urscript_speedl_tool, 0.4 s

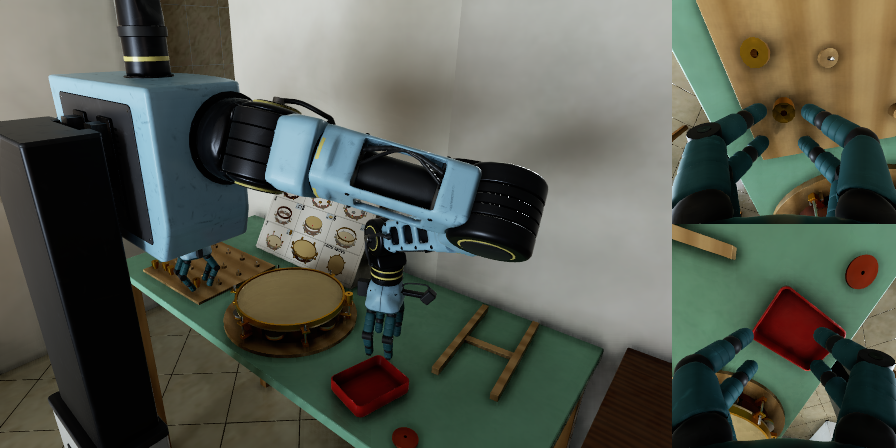R 91 538 717, 0 100 0, -33 0 -94, 56, tips 19 -36 131, 19 36 131, -19 35 131, -19 -36 131. L -380 618 1081, 1 100 0, 81 -1 59, 31, tips 19 24 131, 19 -24 131, -19 -24 131, -19 23 131. Base. Camera 651, 0 38 92, 100 0 0

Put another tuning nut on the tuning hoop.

speedl(in_tool([0.000, 0.000, 0.000, 0.00, 0.00, 0.00]), a=5) # right
rq_move(128) # right
set_thumb([0.000, 0.000, 0.000]) # right
set_index([0.000, 0.000, 0.000]) # right
set_middle([0.000, 0.000, 0.000]) # right
set_ring([0.000, 0.000, 0.000]) # right
speedl(in_tool([0.000, 0.000, 0.000, 0.00, 0.00, 0.00]), a=5) # left
rq_move(225) # left
set_thumb([0.000, -0.018, 0.000]) # left
set_index([0.000, 0.019, 0.000]) # left
set_middle([0.000, 0.020, 0.000]) # left
set_ring([0.000, -0.016, 0.000]) # left
set_base([0.000, 0.000, 0.000])
